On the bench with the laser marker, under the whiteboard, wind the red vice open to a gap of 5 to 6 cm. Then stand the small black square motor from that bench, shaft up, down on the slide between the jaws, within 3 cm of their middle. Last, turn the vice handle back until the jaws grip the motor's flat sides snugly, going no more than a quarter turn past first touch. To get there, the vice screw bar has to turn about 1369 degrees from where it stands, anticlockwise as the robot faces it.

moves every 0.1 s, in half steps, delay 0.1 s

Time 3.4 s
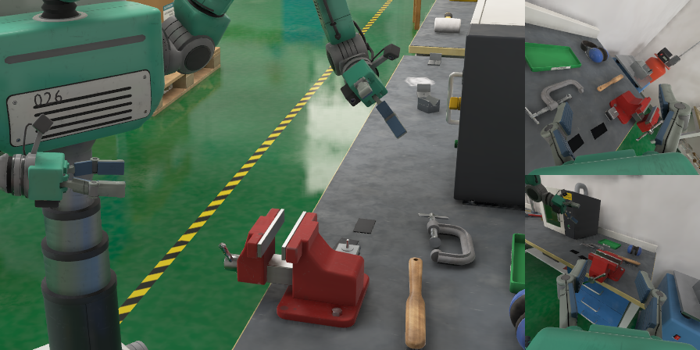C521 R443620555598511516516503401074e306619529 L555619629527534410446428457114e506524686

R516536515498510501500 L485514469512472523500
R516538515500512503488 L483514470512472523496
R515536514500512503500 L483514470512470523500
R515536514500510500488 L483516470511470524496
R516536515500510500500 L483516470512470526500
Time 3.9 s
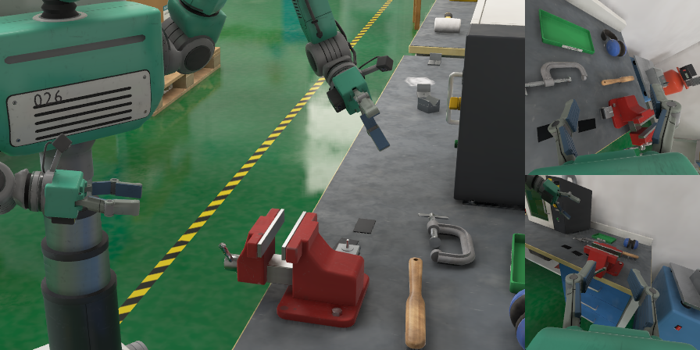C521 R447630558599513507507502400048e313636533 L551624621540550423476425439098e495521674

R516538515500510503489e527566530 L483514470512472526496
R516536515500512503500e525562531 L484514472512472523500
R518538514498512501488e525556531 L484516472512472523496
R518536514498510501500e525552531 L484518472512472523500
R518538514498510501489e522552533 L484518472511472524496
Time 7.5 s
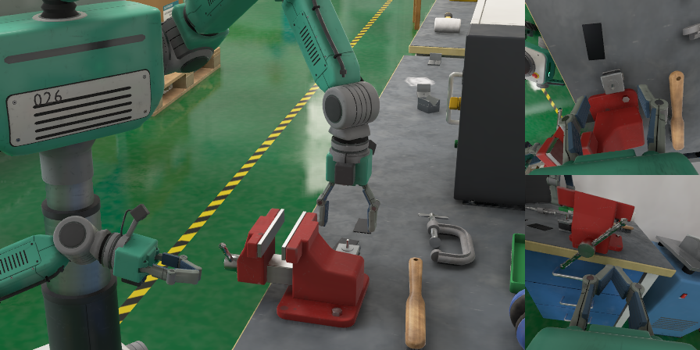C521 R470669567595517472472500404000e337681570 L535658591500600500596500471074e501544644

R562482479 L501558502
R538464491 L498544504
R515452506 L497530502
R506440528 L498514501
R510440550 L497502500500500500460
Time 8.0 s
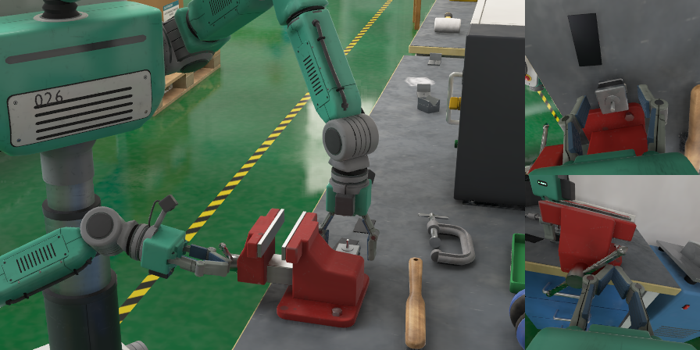C521 R481662564594518471471499404000e350678566 L536671591500600500596500472074e504552639

R521444582 L498496501500500500460
R529470606500498497500e557520563 L498494504497500500460
R529524603e534530579
R525564594e509532578 L501498504500500500460
R513596550e479526556 L502500506500500500460
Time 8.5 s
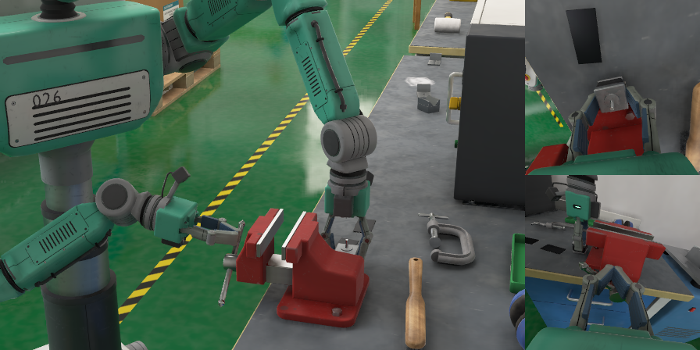C521 R486659582594517470470499405000e360681576 L535671591501600499596499472042e504552638

R498606501 L501500504500500500490
R480596450 L501498502500500500490
R468574414 L500500500500500500490
R464518392
R467468395 L499496498
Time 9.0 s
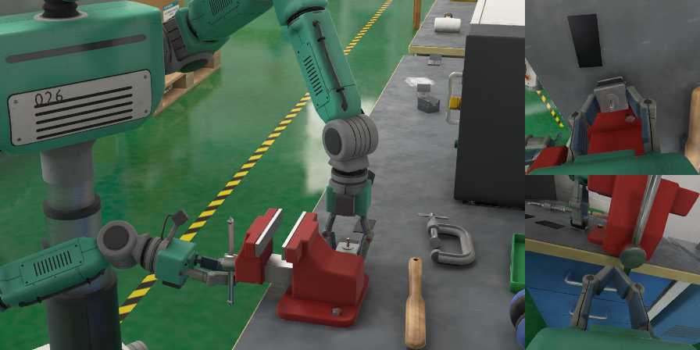C521 R484677580595516472472500404000e351684580 L536671592500600499596500473042e504552639

R475422416 L498476497
R489392456e518464437 L495454496
R503392520 L494434499499510498500
R517396562 L492426503495520496500
R527440600 L494434502492530496500
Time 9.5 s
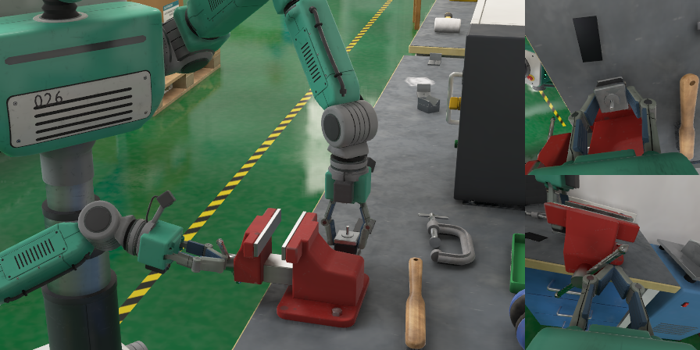C521 R480660568594519472471499404000e350677564 L535662591501600499595499468042e502547641

R530496607 L496446501492536496500
R526550595 L495452496492538496500
R521584574e494532572 L494452499490538497500
R504604522e465524543 L492452499489538496500
R488602474e450512510 L489454496491538494500
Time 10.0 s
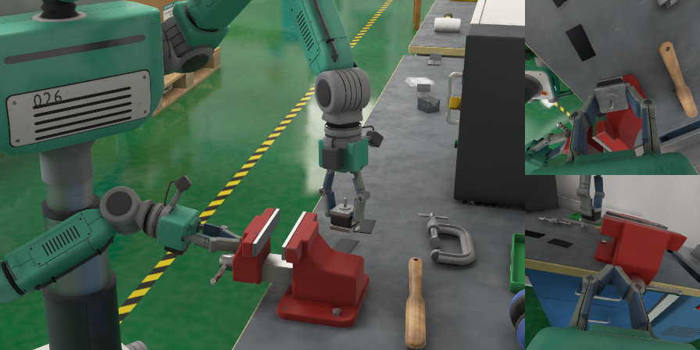C521 R486665587594516471470499404000e359682578 L533649590503599490580492440042e503538650

R473584428 L483456488491538494500
R464548397 L481458484492536496500
R466484393 L474460482492538496500
R469442401 L468464481491538494500
R483402438 L465468476491538494500
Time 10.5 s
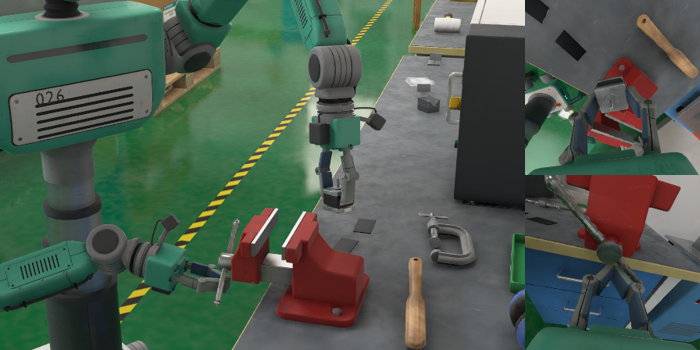C521 R480675571595518473472500404000e347681571 L529639588502598481555483418042e504533659

R496390491 L460472477491538494500
R510394547 L461476481492538496500
R523414585e573510531 L460480483489538496500
R532474606e563530565 L461488484489538496500
R529528603 L461492481489536496500
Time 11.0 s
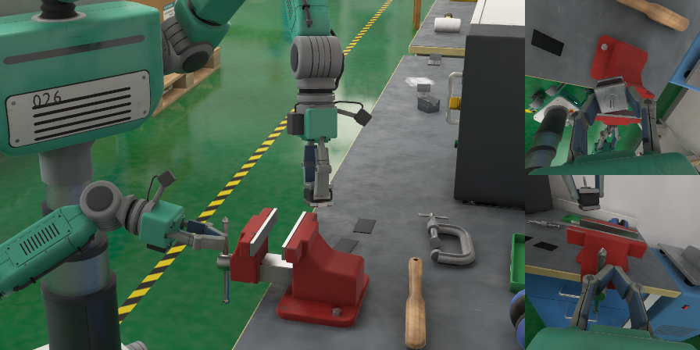C521 R480655575594518471470499404000e354676562 L519634581499596473524474406042e505532663

R523570585 L461494481490536497500
R513598548 L464496482490538497500
R496604491 L463498480489538496500
R479600448 L460498477491538494500
R466564411e441488461 L462500479492536496500
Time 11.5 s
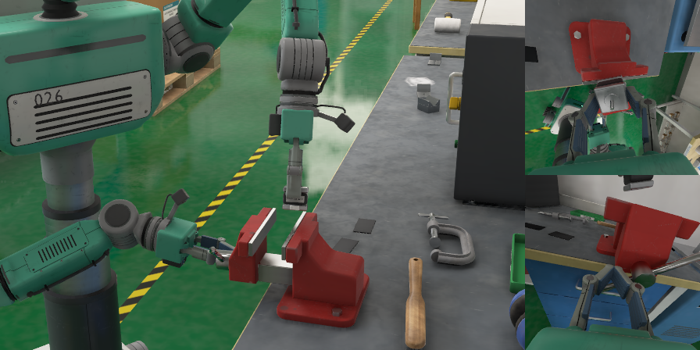C521 R484672585595516472471499404000e355682576 L510634576493594466491465407042e509535664

R464516392 L466500478492532496500
R468458399 L479498486
R473418418 L487496492499506498500
R491392467 L493494498500502500500
R505390524
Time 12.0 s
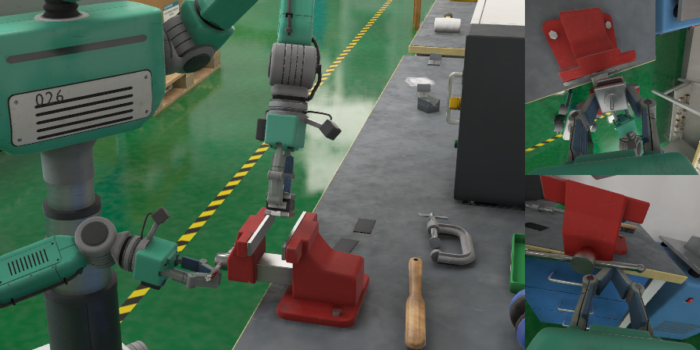C521 R477669566594519472472500404000e345676562 L505635572489593464474463411042e511537663

R520406570e569502516
R529444603e573522551 L499494506
R530508607e551536572
R528550598e525538574
R518588564e491534562
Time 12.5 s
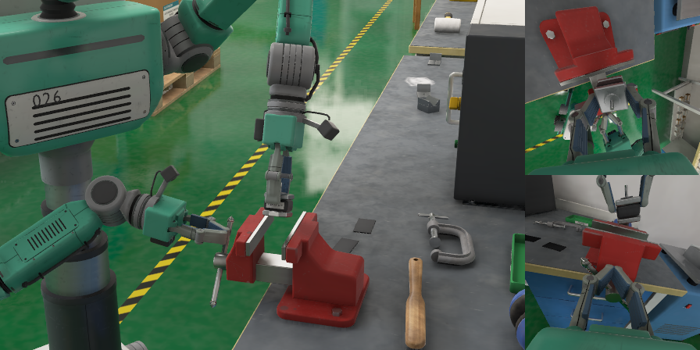C521 R481658582594518470470499405000e357677565 L504635571489593464473463411042e512537663

R503606518e465526536
R484598462e444508499
R471588427
R469548411
R473510420
